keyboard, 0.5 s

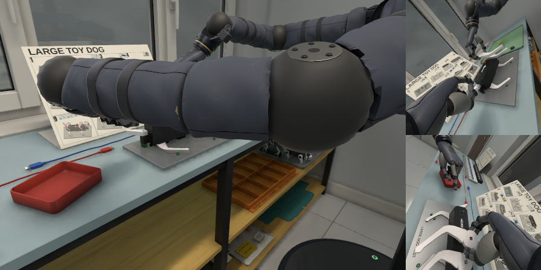R -53 169 741, -1 100 0, -96 -1 -29, 34, tips 15 21 124, 24 71 125, 7 70 125, -10 42 56, -22 42 51. L -162 207 521, 2 93 37, -4 37 -93, 0, tips 33 -78 94, 29 -110 121, 6 -40 64, -10 -38 59, -22 -37 55. Base. Camera 1024, 1 37 93, 100 -2 0

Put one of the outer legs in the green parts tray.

R> d83 f6 w84 e2 x15
